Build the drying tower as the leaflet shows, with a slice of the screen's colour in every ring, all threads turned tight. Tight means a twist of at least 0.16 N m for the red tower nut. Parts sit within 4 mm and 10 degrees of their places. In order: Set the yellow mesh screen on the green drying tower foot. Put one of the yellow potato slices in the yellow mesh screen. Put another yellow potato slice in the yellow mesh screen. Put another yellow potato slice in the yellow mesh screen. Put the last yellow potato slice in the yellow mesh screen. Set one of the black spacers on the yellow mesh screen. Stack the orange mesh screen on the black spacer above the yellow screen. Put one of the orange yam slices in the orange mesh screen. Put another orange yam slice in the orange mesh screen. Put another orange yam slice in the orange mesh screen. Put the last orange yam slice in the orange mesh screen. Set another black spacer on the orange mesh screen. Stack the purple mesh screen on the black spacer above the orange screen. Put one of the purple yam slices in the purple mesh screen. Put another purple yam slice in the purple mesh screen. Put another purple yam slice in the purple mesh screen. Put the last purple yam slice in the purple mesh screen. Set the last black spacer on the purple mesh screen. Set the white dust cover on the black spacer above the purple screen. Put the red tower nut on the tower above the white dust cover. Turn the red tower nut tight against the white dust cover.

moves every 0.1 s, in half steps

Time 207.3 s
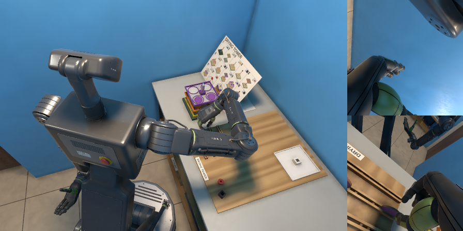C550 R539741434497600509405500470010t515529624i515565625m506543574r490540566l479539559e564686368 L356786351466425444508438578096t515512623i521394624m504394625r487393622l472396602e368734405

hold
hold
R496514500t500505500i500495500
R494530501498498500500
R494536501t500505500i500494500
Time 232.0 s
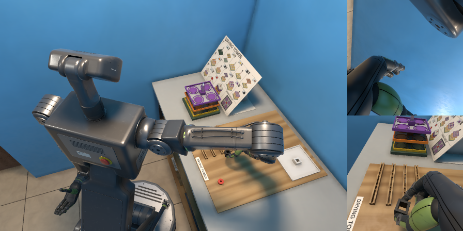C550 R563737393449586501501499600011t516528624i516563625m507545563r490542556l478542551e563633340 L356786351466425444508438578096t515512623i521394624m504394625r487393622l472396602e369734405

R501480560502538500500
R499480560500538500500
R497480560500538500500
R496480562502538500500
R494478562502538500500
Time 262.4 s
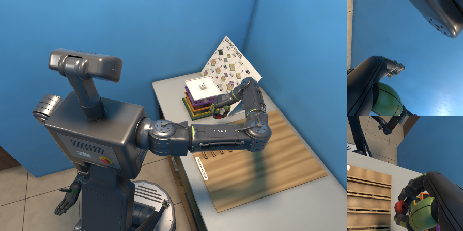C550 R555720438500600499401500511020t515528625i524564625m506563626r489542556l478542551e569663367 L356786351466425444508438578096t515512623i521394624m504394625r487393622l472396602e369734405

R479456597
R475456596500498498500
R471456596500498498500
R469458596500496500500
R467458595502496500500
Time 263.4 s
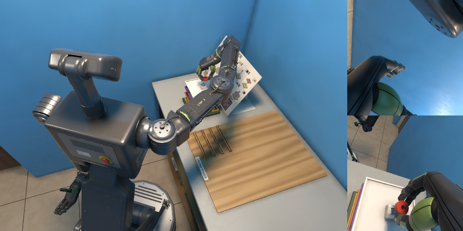C550 R540702486500600499400500505020t515528625i523563625m507563625r490543556l478542551e544658418 L356787351466425444508438578096t515512623i521394624m504394625r487393622l472396602e369734405

R493504511
hold
hold
hold
hold
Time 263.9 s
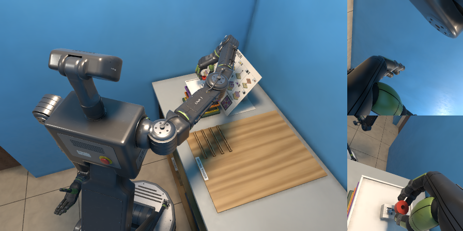C550 R539703488500600500400500504020t515528625i524563625m506563625r490543556l478542551e541658420 L356786351466425444508438578096t515512623i521394624m504394625r487393622l472396602e369734405

hold
R498498496
hold
R498496496
hold
hold
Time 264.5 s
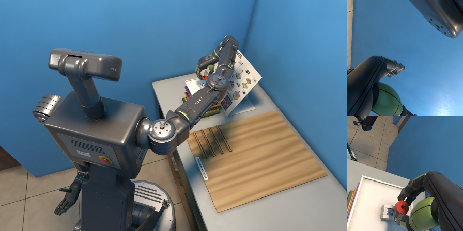C550 R539703487500600500400500505020t515528625i524563625m506563625r490543556l478542551e542658420 L356787351466425444508438578096t515512623i521394624m504394625r487393622l472396602e369734405

hold
R498510496
R496522496
R498526496e505508494
R498522496
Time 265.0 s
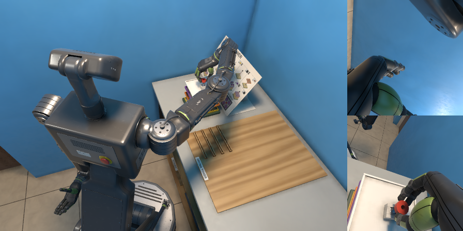C550 R539707487500600500400500505020t515528625i524563625m506563625r490543556l478542551e542659419 L356787351466425444508438578096t515512623i521394624m504394625r487393622l472396602e369734405

R498516498
R498512498
R498510498
R498510498
R498510498
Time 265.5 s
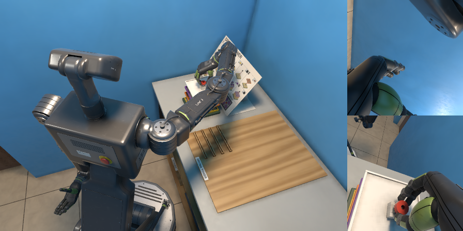C550 R538711487500600500400500505020t515528625i524563625m506563625r490543556l478542551e543661419 L356787351466425444508438578096t515512623i521394624m504394625r487393622l472396602e369734405

R498508498
R498504498
R498500498
hold
hold
R498500498500508498500t499514497i499496499m500491497
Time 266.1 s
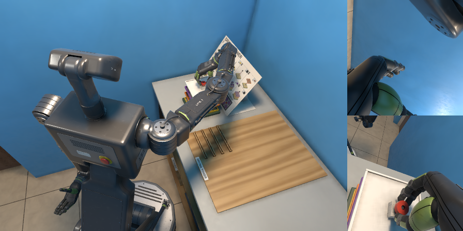C550 R538712487500600500400500505020t515528625i524563625m506563625r490543556l478542551e542662419 L356787351466425444508438578096t515512623i521394624m504394625r487393622l472396602e369734405

R498498498500520498500t500515496i499495498m500491496
R500498498500546500500
R500500498500572500500t501513497i499497499m500492497
R500500498500586500500t501512497i499498499m500493497e568494412
R500500496500594500500t501513497m500492497
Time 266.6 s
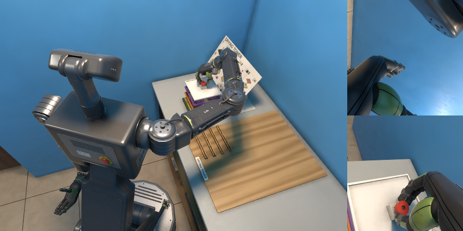C550 R539712487501600499419501558020t514528625i523563625m506563625r490543556l478542551e556662404 L356787351466425444508438578096t515512623i521394624m504394625r487393622l472396602e368734405

R498500496500594500500t501515496i499496499m500491496
R498500498502586500500
R498500498502576500500t503514496m499490496
R498500498502550500500
hold
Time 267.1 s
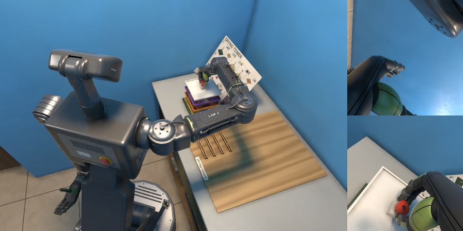C550 R538712487500600500468500595020t514528624i523563625m506563625r490543556l478542551e563658391 L356786351466425444508438578096t515512623i521394624m504394625r487393622l472396602e368734406

hold
hold
R500500498498530500500
R500500498498562500500
R500498498500576498500e499496506
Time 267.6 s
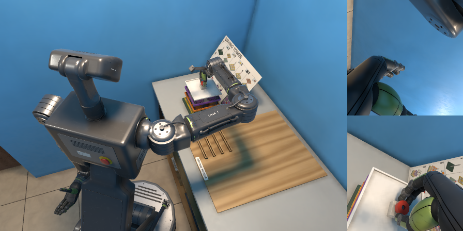C550 R539712487500600500497500600020t514529624i523563625m506563625r490543556l478542551e563656390 L356787351466425444508438578096t515512623i521394624m504394625r487393622l472396602e368734406

R500498500500586498500e491524515
R502498500500596498500e483532535
R502496500500602498500
R502496500500602498500
R502496500500568498500t500512497m500491497
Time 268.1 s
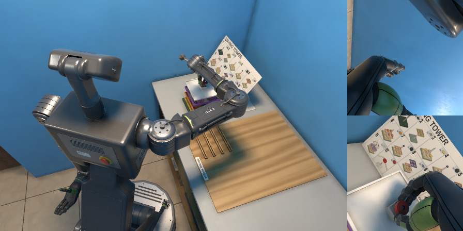C550 R539712487500600500574500567020t515528625i523563625m506563625r490543556l478542551e558661400 L356787351466425444508438578096t515512623i521394624m504394625r487393622l472396602e368734405

R500496500500528500500t500514497
R502496498500506500500t501515497
Rt502512497i500498499m500493497
R500496498500504500500t502513497
R500498498500540500500t501515496i500497499m500492496
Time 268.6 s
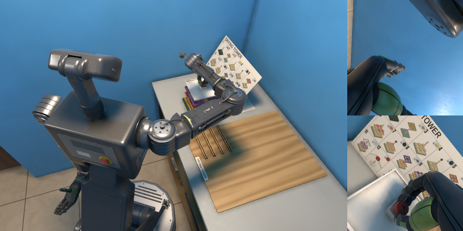C550 R539712487499600500581501559020t515527625i524562625m506562625r490543556l478542551e556661403 L356787351466425444508438578096t515512623i521394624m504394625r487393622l472396602e368734405

R502498498500582500500t501516496i499496499m500491496e457498558
R502498498500602498500
R500498498500608498500e431498572
R500498498500608500500e427478572
R500498496498602500500e420464563
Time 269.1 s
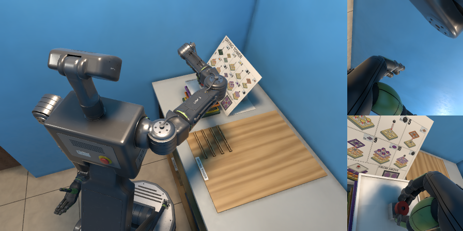C550 R539712487499600500595501469020t514527625i523562625m507562625r490543556l478542551e541659420 L356787351466425444508438578096t515512623i521394624m504394625r487393622l472396602e369734405

R500496498500568498500
R500496498
R502496498500504500500e494494503
Re496492502
Rt503514496i500497499
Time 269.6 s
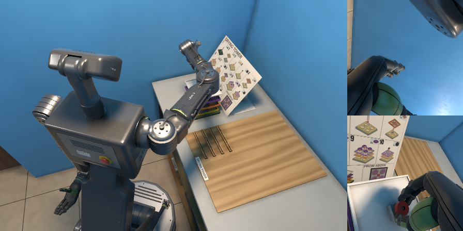C550 R539712487500600500587500450020t514528625i523562625m507563625r490543556l478542551e534656426 L356787351466425444508438578096t515512623i521394624m504394625r487393622l472396602e369734405

Rt504515496
Rt503512497m499492497
R500498496502498500500t501505499i499499500m500497499
R500498496502496500500t499499500i500501500m500501500e507492495
R498498496500492500500t499497500i500503500m500503500e504486496
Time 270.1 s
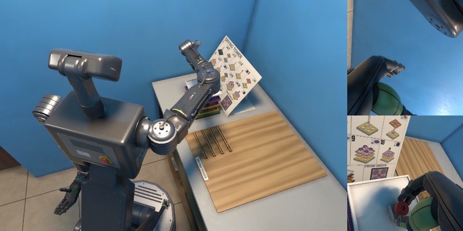C550 R539712487500600501588500452023t514526625i524563625m507564625r490543556l478542551e535655425 L356787351466425444508438578096t515512623i521394624m504394625r487393622l472396602e368734405

R498498496500484500500t500496500i500505500m500505500e509486495
R500498498500452500500i500506500m500505500r500500503l500500502
R500500498500416500500t501499499i500503500r500499504l501498505
R500498498500398502500t501501499i500502500r500498507l501497504e565478442
R500498498500396502500r500499504l501498504
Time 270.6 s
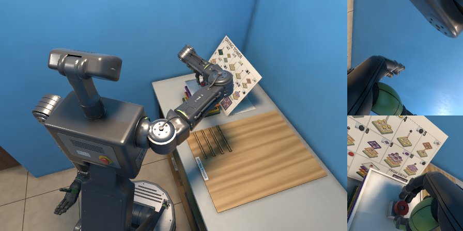C550 R539712487499600500599501514030t515524624i524569625m507569625r490541562l478539555e545651416 L356787351466425444508438578096t515512623i521394624m504394625r487393622l472396602e369734405

R500498498500396500500r500500503l500500503
R500500498500394500500r500500502l500500503
R500498500500394502500m499500500r500500502
R498496500500396502500
R498496498502404502500r500499501l501500501
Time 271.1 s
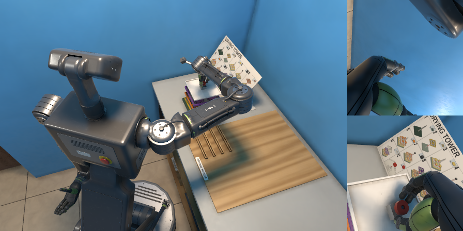C550 R539712487500600499544501590030t515524624i524569625m506569625r490541565l478539559e560652397 L356786351466425444508438578096t515512623i521394624m504394625r487393622l472396602e369734404

R498498498502412502500r500499501e522508456
R500498500500418500500
R500496502500422500500
R498496500502426502500
R498498500502426502500
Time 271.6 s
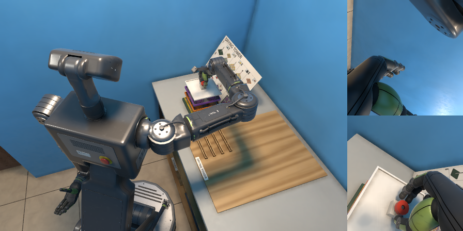C550 R539712487500600500472500596030t515524624i524569625m506569625r490540566l479539560e563655391 L356786351466425444508438578096t515512623i521394624m504394625r487393622l472396602e369734405

R498498500500422500500e490538523
R496496500500420498500e481552536
R496498498500414500500
R498500496500404500500
R498498498502408500500
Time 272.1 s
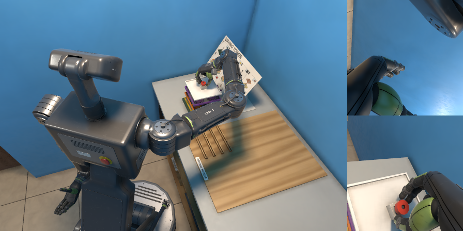C550 R539712487500600500412500547030t515524624i524569625m506569625r490540566l479539560e556664403 L356786351466425444508438578096t515512623i521394624m504394625r487393622l472396602e368734405

R496498498502418500500
R498498498500426498500
R498496498500450498500
hold
hold
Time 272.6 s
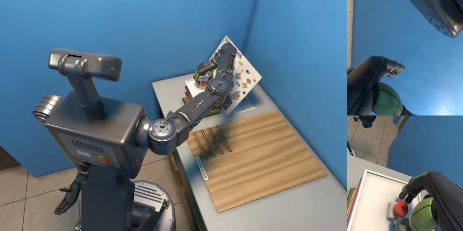C550 R538712487499600500400499505030t515524624i524569625m506569625r490540566l479539560e543663419 L356787351466425444508438578096t515512623i521394624m504394625r487393622l472396602e368734405

hold
hold
hold
Rt500504500i500497500m500495500
R500498498500504500500
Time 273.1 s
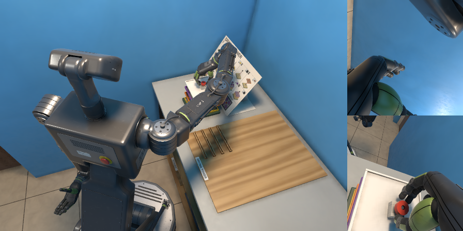C550 R538712487500600500400500506026t515526624i524568625m506567625r490540566l479539560e542663419 L356787351466425444508438578096t515512623i521394624m504394625r487393622l472396602e368734405

Rt500504500i500497500m500495500
R498498496500504500500t500504500i500497500m500495500
R498498498500506500500t500499501i500497501m501500500
R498498498500514500500t500499500i500496500
R500498498500542498500t501502500i500501500m500498499e549502450
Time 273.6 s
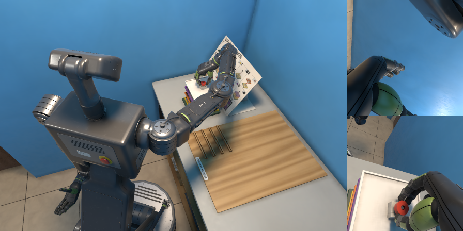C550 R538712487500600500401500516023t514526625i524564626m507565625r490540566l479539560e545664416 L356787351466425444508438578096t515512623i521394624m504394625r487393622l472396602e368734405

R500498498500568498500t501507498i500499499m500496499
R500498496500584500500t502512497i499497499m499494498r500500497l500500498
R500496496502592502500t502514496i499494498m499493497
R498496498502594500500t502513497m499492497r500500497l501500497
R498496498502588500500t502512497i499493498r500500497e531478445
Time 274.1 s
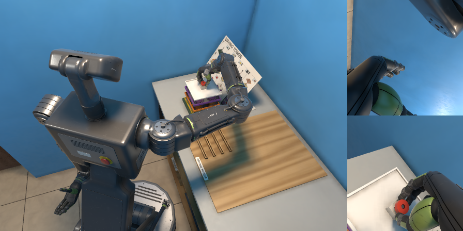C550 R539712487501600499442501582020t514529624i524564625m506563625r490540563l479539557e560664396 L356786351466425444508438578096t515512623i521394624m504394625r487393622l472396602e368734405

R498496500502582500500l501501498
R498496500502580500500r500500497l500500498
R498496500500580500500
R498496500500580500500i499494499r500501497l500500498
R498498498500584500500
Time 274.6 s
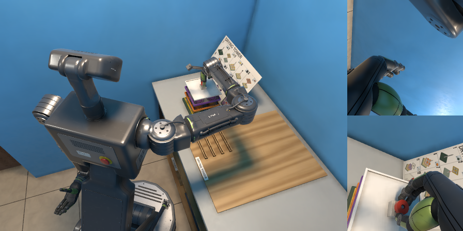C550 R539712487500600499512501599019t514529624i524564625m506563625r490541559l479540554e563659391 L356786351466425444508438578096t515512623i521394624m504394625r487393622l472396602e369734405

R500498498500590500500r500501498l500501498
R500498500500596498500
R500498500500602498500
R500496500500606498500t501512497i499494498m500494498r500501499l500501499
R500496500500606498500e447502578
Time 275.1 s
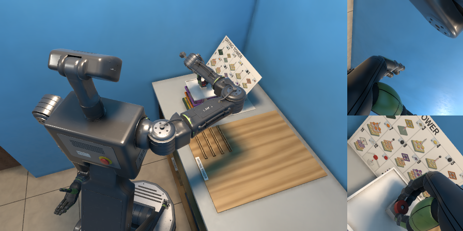C550 R539712487500600500586500550020t514528624i523563625m506562625r490542557l478541552e556659404 L356787351466425444508438578096t515512623i521394624m504394625r487393622l472396602e368734405

R500498498500606498500
R500498498500606500500i499496499r499501499l500501499
R500498498500608500500e428492570
R500498496500606500500e422468565
R500498496500580500500e440470547
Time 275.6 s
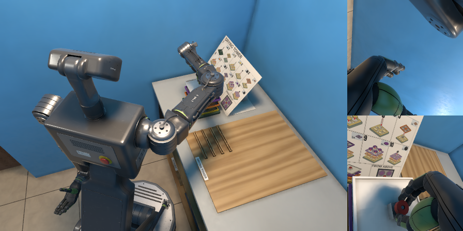C550 R538712487500600500591500458020t514528624i523563625m506562625r489543556l478542551e538657423 L356787351466425444508438578096t515512623i521394624m504394625r487393622l472396602e369734405

R500496498500538500500
hold
hold
hold
hold
R502498496500498500500t501506499i500498499m500497499
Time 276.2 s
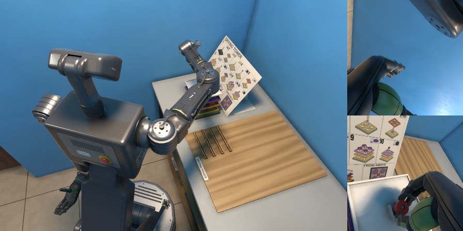C550 R538712487500600500587500450020t514528624i523564625m506562625r489543556l478542551e534656426 L356787351466425444508438578096t515512623i521394624m504394625r487393622l472396602e369734404

R502498496500496500500t500499500i500501500m500501500e502490496
R500496498500492500500t500498500i500503500m500503500e502484496
R500496498500482500500t500496500i500505500m500505500e509482493
R502498498500448500500
R500500498500414502500
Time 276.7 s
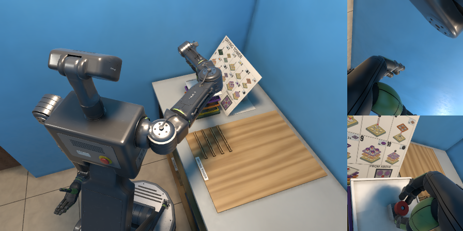C550 R539712487500600500595500469029t514524625i523568625m506567625r489543556l478542551e538652423 L356787351466425444508438578096t515512623i521394624m504394625r487393622l472396602e368734405

R500498498500398502500t501500500m500503500r500499502l500500502
R500498498500396502500r500498506l501498505
R500498498500394500500t501501500r500499505l501497506
R498498498500394500500l501499503
R498498500502396502500r501498503l500500502e551500424
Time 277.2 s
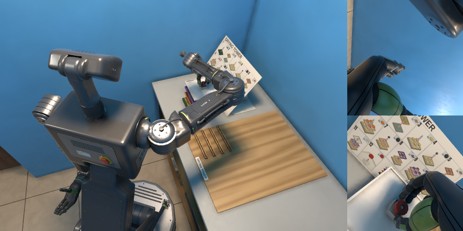C550 R539712487500600499579500561030t514524625i523569625m506569625r490541561l478540556e555651404 L356787351466425444508438578096t515512623i521394624m504394625r487393622l472396602e369734405

R498498500502398502500r501498503l500500502
R498496500500404502500r500499503
R498496500500414502500r500501503l501499502
R500496500502420502500r500501501l501500501
R500498500502424502500r500501501l501500501e507508485
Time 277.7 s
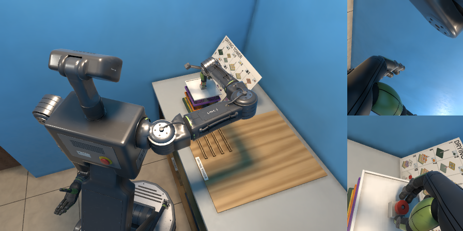C550 R539712487500600499513501599030t515524625i523569625m506570625r490540565l479539559e563653391 L356786351466425444508438578096t515512623i521394624m504394625r487393622l472396602e368734405

R500498500500426500500
R498496500500426500500
R496498498500424500500e490544519
R496496498502424500500e485556531
R498500498500416500500
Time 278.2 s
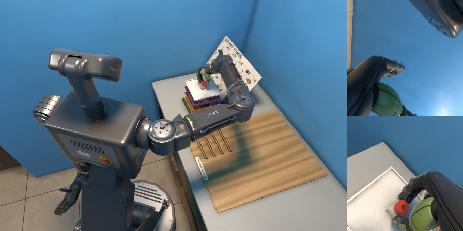C550 R539712487500600499441500581030t515524625i523569625m506570625r490540566l479539559e561661395 L356786351466425444508438578096t515512623i521394624m504394625r487393622l472396602e368734405

R498500498500406500500
R496498498502406500500
R498496498502416500500
R500496498500424498500
R498496498500448498500
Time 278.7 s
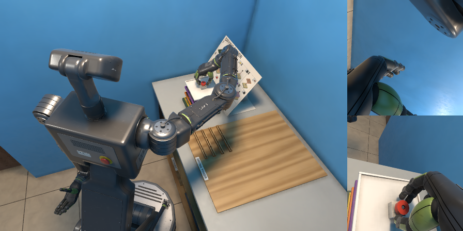C550 R539713487499600500401499514030t515524625i523569625m506570625r490540566l479539559e546664416 L356786351466425444508438578096t515512623i521394624m504394625r487393622l472396602e368734405

hold
hold
hold
hold
hold
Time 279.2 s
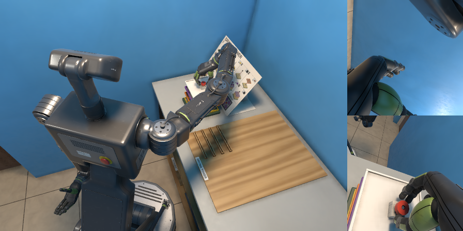C550 R539712487500600500400500505030t515524625i523569625m506570625r490540566l479539559e542663419 L356786351466425444508438578096t515512623i521394624m504394625r487393622l472396602e368734405

Rt500506500i500496500m500495500
R498498498500504500500
Rt500506500i500496500m501495500
R500498496500506500500t500500499i500496501m501495500
R498498496500506500500i500496500m500499499
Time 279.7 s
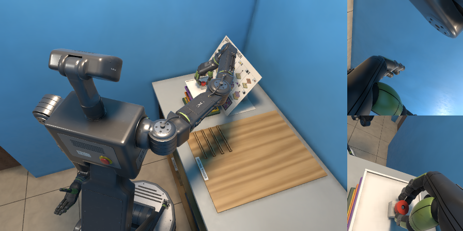C550 R539712487500600500400500508022t514527625i523565626m507565626r490540566l479539559e544663418 L356787351466425444508438578096t515512623i521394624m504394625r487393622l472396602e368734405

R500498496500514500500t501506499i500500499m500498499
R500498498500540498500t502512498i500499499m499496498r500500498l500500499
R500498498500568498500t502513498i500498499m500495498r500500497l500500497e565504425
R500498498502584500500t501511497
R498498498502592502500i499496499m500494498r500500497l501500497
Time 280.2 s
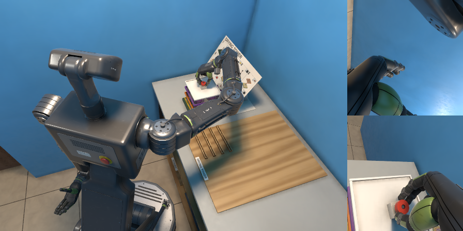C550 R539712487501600499410501543020t515530624i524565625m506565626r490540564l479540557e556664404 L356786351466425444508438578096t515512623i521394624m504394625r487393622l472396602e369734405

R498498500500594502500t501512497i499494498m499492497r500500497e542486429
R498498500500588500500t502513497l500500498
R498498500500582500500r500500497l500500498
R500498500502580500500l500500498
R500498500500578500500
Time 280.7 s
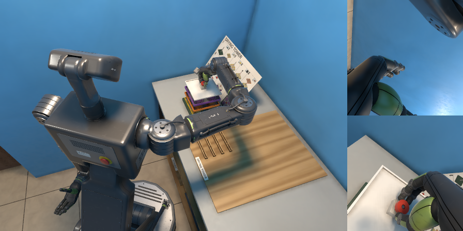C550 R539712487500600500476500597020t515530625i524564625m506565625r491540559l479540554e563660390 L356786351466425444508438578096t515512623i521394624m504394625r487393622l472396602e369734405

R500498500500580500500r500501498l500501498
R500498500500584500500
R500498500500590498500
R502498500500596498500r499501499l500501499
R502498500500602498500
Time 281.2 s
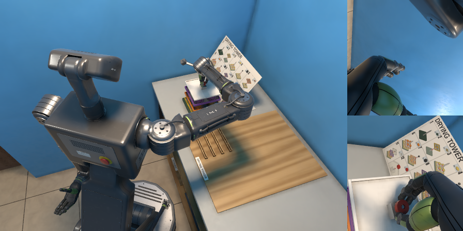C550 R539712487500600499552501585020t515530625i524564625m506564625r490541557l478541552e560658396 L356787351466425444508438578096t515512623i521394624m504394625r487393622l472396602e369734405

R502498500502606500500
R502498500502608500500t501513496r500501499e447500576
R502498498500608498500
R502498498498606498500
R502498496498606500500e429494572
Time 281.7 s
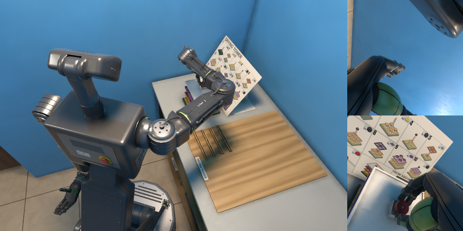C550 R538712487500600500600500504020t514529624i524563625m506564625r490542556l478542551e546660416 L356787351466425444508438578096t515512623i521394624m504394625r487393622l472396602e369734405

R500500496500606500500e422470565
R500498496500580500500e438470547
R502496496500538500500
hold
hold
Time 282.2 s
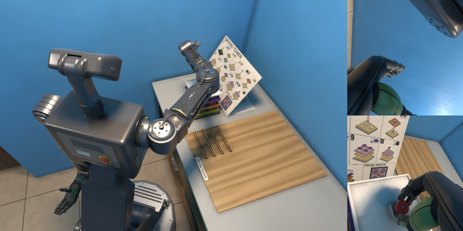C550 R538713487500600500587500450019t514529624i524564625m505564625r490542556l478542551e534655426 L356787351466425444508438578096t515512623i521394624m504394625r487393622l472396602e369734405

R502498496500498500500t501510498i499496499m501496499
R502496496500496500500t500503500i500499500m500499500e500490500
R502496496500492500500t500499500i500501500m500501500e505486494
R502498496500480500500t500497500i500504500m499503500e513484489
R502500498500448502500t500497500i500504500m500504500
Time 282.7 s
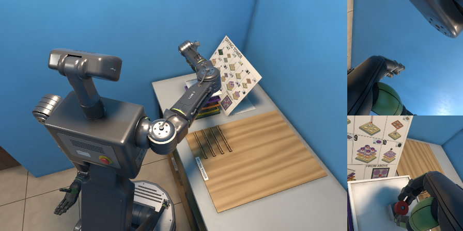C550 R539712487500600500590500457024t515526625i524565625m506565625r490542556l478542551e535653424 L356787351466425444508438578096t515512623i521394624m504394625r487393622l472396602e368734405

R500498498500414502500t500498499i500502500
R500498498500398502500e566478440
R500498498500394500500
R500498498500394500500i500501500m500501500r500498503l501498502
R498498500500394502500r500498506l500498505
